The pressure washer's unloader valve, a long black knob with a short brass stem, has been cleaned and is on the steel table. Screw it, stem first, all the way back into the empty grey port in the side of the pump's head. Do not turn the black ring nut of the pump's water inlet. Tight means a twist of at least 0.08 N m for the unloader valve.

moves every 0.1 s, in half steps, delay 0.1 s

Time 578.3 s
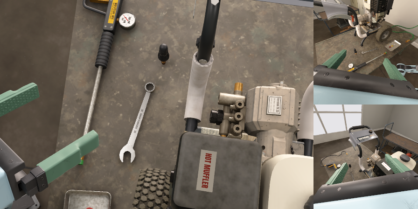C572 R469611285569541560572468439110e431635190 L412663398570550449432524431110e327697432

hold
R500506506499496502500
R502514513501492504500
R506530529504482507500
R508544544509472513500
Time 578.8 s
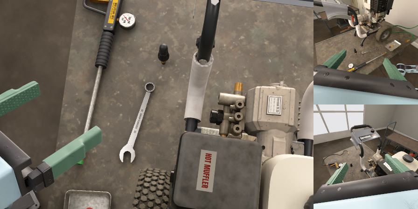C572 R469613287565543563576470442110e431635190 L412663398570550449432524431110e327697432

R510562559513462520500
R510574567519452526497
R507580569527450529500
R504582566534454533495
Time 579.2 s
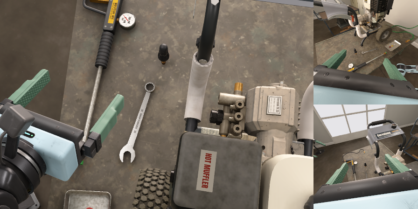C572 R471628300534542584594490466107e437646191 L412663398570550449432524431110e327697432

R504584559539464536500
R506580552543476539500
R508578546544486544496
R509574540541498545500
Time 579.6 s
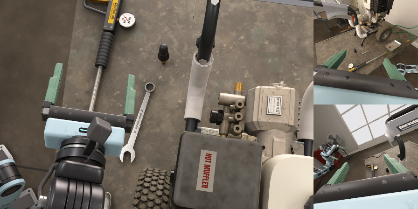C572 R472646313503519598597524492100e441660193 L413663398570550449432524431110e327697432

R510572536536510548496
R512580539535518558500
R514586544536526569495
R518588545531530573500
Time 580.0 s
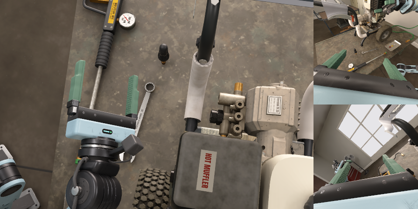C572 R474663321511492599578563497091e441676195 L412663398570550449432524431110e327697432

R520590547525532578495e511568543
R522590548520532581500e516566553
R523594550515532584496
R524594553509532584500
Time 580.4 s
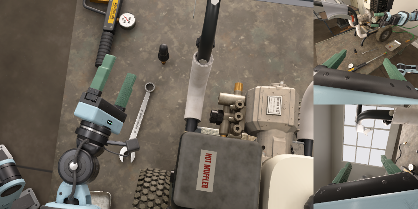C572 R479682332541490591527596499082e443693205 L412663398570550449432524431110e327697432

R523592557503532584496
R523590559499532583500
R521590558497532582500
R521588558495534584500
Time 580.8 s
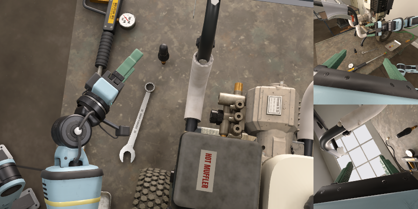C572 R484702345559520578464593503078e447706224 L412663398570550449432524431110e327697432

R521584556493536581495
R519582556494540579500
R519582557494546577500
R519580556493550573500
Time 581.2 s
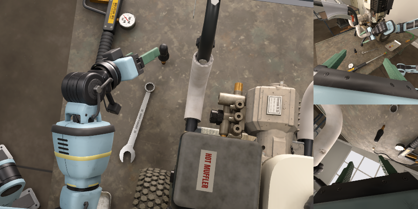C572 R489721357554559559419556518073e449715250 L412663398570550449432524431110e327697432

R520576554496552565497
R519572549498556558500
R519566543501556548500
R516552532502548536500
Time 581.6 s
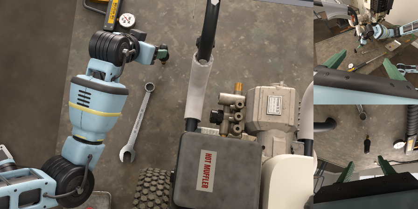C572 R493738369539584539416514552070e445715277 L413663398570550449432524431110e327697432

R513540520501538525500
R511526513500528515500
R508514509500518506500
R506506502
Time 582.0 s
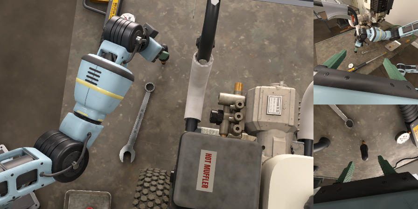C572 R495746374532590530431501573070e442712291 L412663398570550449432524431110e327697432

hold
hold
hold
R504508501500500500497
R508516502500500500490
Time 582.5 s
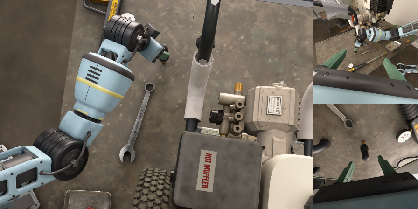C572 R495746374533590529433500574070e442711292 L412663398570550449432524431110e327697432

R510526507
R516536511500500500493
R518540511
R517540513502500501496
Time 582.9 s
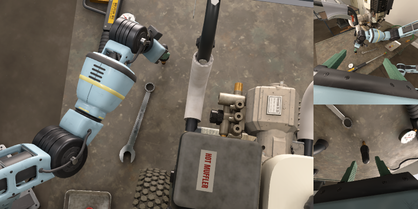C572 R498752375532590529433500574053e441710294 L412663398570550449432524431110e327697432

R513536512
R510528509
R507518506
R503510503500500500460
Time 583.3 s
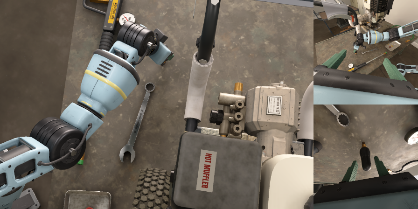C572 R501760378532590530433499574049e441708298 L413663398570550449432524431110e327697432

R502506501500500500460
R500502500501500498465
hold
hold
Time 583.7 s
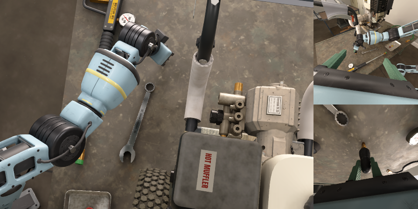C572 R501761378533590530433500574027e440707298 L412663398570550449432524431110e327697432

hold
R501490498
R501478498499502498500
R498462493500508492500e506508481
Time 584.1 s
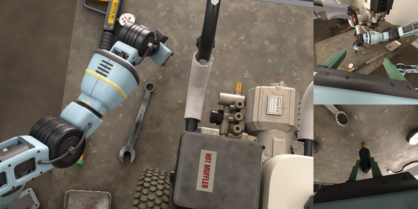C572 R501760378533590530433500574026e440708298 L413663398570550449432524431110e327697432

R494450484503514484500
R488440469507526475500
R483434458510538465500
R480436446514548458500
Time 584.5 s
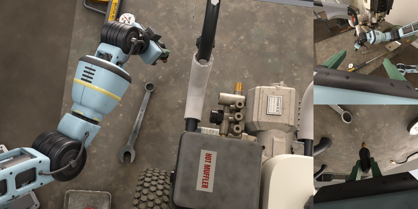C572 R499748373550582526446507584026e440713291 L413663398570550449432524431110e327697432

R478436438520554454500
R478438431526558453500
R479438427532560455500
R480438424537560452500
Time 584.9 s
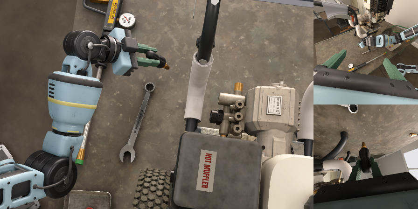C572 R495734359582557510486503599026e433723282 L413663398570550449432524431110e327697432

R483438422541558451500e473522484
R489440422545556451500e481516486
R499440423547554445500e488510490
R512444429544548440500e500502492
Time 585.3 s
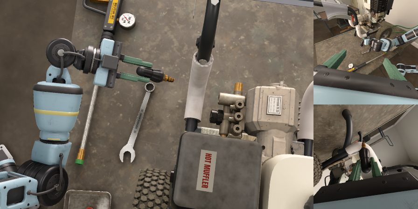C572 R491721342596524484523468592026e427729278 L412663398570550449432524431110e327697432

R525448434539540436500e501500496
R538458448528528439500e501500502
R543468460517520447500
R543478475508514457500
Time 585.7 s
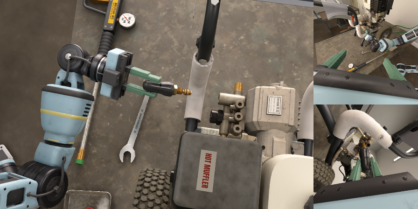C572 R498711329591488461523435572026e427729277 L412663398570550449432524431110e327697432

R538484484503510468500
R526492491499504481500
R516496496499502489500
R507500498
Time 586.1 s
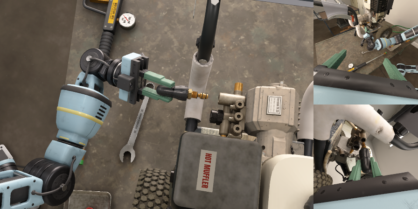C572 R505708325584470455513430570026e432726278 L413663398570550449432524431110e327697432

hold
hold
R504498499
R511498499
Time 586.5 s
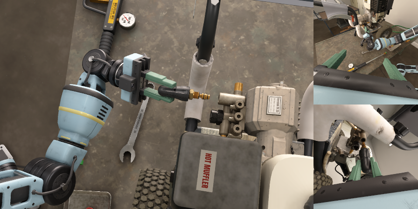C572 R505708325584469455512430570026e432726279 L413663398570550449432524431110e327697432

R518500497
R522500496
R524498497
R522498496
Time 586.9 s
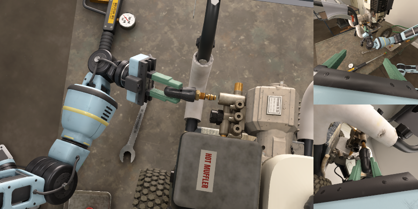C572 R509708325584469454512430570026e433725279 L413663398570550449432524431110e327697432

R522500496
R522500496
R522498496
R520498495
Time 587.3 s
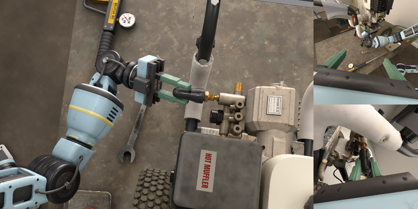C572 R514708324584469455512430570026e435723280 L413663398570550449432524431110e327697432

R520500495
R520500497
R517498499
R511498499502500499500
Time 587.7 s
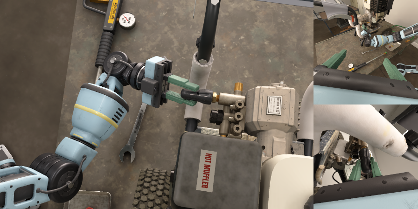C572 R518708323583469454512430570026e437722280 L412663398570550449432524431110e327697432

R511498497518500497500
R511500497535498494500
R511500497548498491500
R509500496557498489500
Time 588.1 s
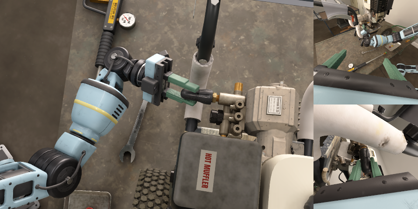C572 R518708323582475449510418557026e437721283 L412663398570550449432524431110e327697432

R509500498562498489500
R509500498562498489500
R509500498555498491500
R506500500543498494500
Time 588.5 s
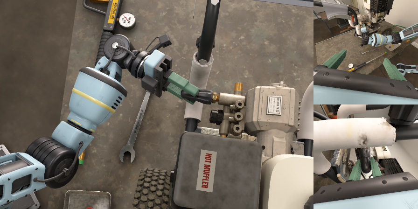C572 R518709323581493442503401516026e435719289 L412663398570550449432524431110e327697432

R506500500524498495500
R506498500509498498500
hold
hold
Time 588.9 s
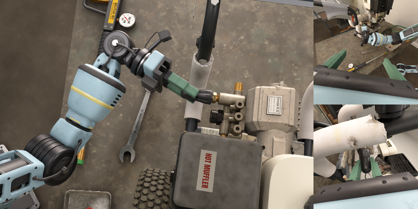C572 R518709323581500442501400501026e434719290 L412663398570550449432524431110e327697432

R506498500502500501522
hold
R506498500500498500500
hold
hold
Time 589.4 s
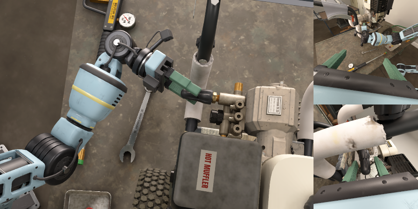C572 R519708323581500442500400501048e434719290 L413663398570550449432524431110e327697432

hold
R500502500489498501500
R502500501469492506500
R502498501449484512500e509514455
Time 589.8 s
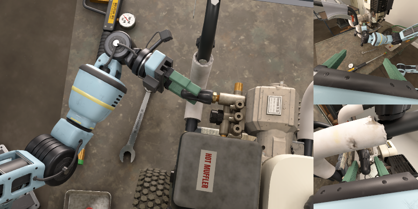C572 R519709323582498443501400504048e434719290 L412663398570550449432524431110e327697432

R504496501430478517500
R504500501418474524500
R503502503411472533500
R503500503405476539500e519506420
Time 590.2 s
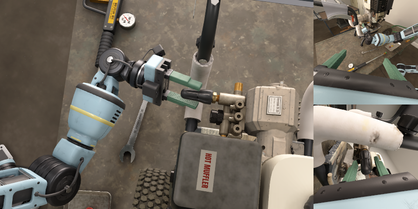C572 R520708323591486461509415552048e436723276 L412663398570550449432524431110e327697432

R503500503403482541500
R501502502401488540500
R499500502398496535500e529478471
R502500501394500528500
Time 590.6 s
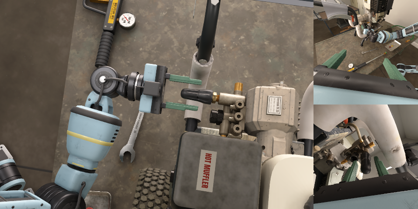C572 R520709324598495483516476596048e440723262 L412663398570550449432524431110e327697432

R502500499394502521500
R501500498393502519500
R500498500393500517500e531468488
R500500500393500517500
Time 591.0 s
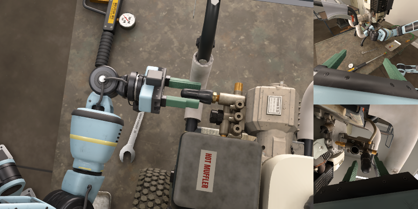C572 R520709324599500484513555582048e446718259 L412663398570550449432524431110e327697432

R502500499393502517500
R500500500393502517500e526466495
R500500500393500517500
R500500500393500519500
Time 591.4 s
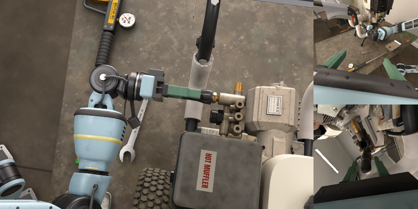C572 R520709324599499484503599515048e453710257 L412663398570550449432524431110e327697432

R500500500395502518500
R502498501393502517500
R502500499393500517500e525462499
R500500500393500519500
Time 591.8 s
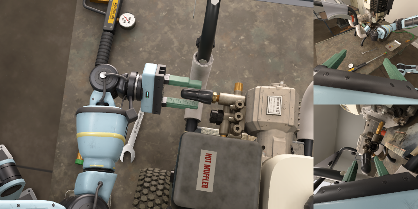C572 R520709324599499484490578439048e457704257 L412663398570550449432524431110e327697432

R500498500395502518500
R500498500393500517500
R500500500393500517500
R500500500393500519500e517458507
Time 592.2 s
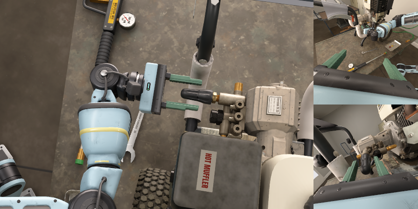C572 R520709324599499484484507402048e462696257 L412663398570550449432524431110e327697432

R500500500393502517500
R500500500393502517500
R500502500394500519500
R500498500393500519500
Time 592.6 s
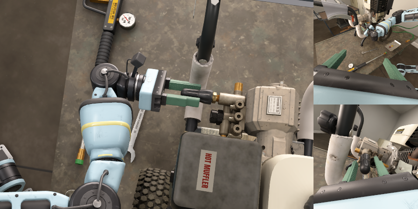C572 R520709324599499484488431428048e465687259 L412663398570550449432524431110e327697432

R500498500393500517500
R499500502413500514500
R500500500456500508500
R500500500489500501500
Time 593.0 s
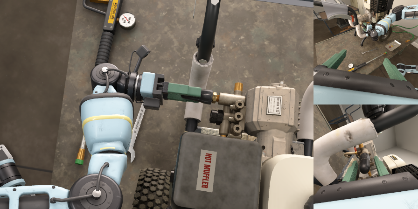C572 R520709324599500484499400496048e467680261 L412663398570550449432524431110e327697432

hold
hold
R499502502502500501492
R497504503500500500460
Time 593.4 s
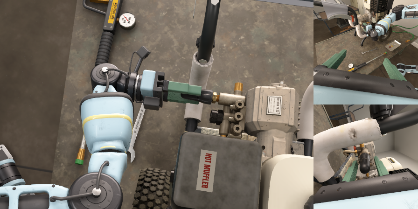C572 R520709324599499484499400501048e467679261 L412663398570550449432524431110e327697432

R498504501500500500460e502496507
R500500500500500500472
hold
R500500500509500498500
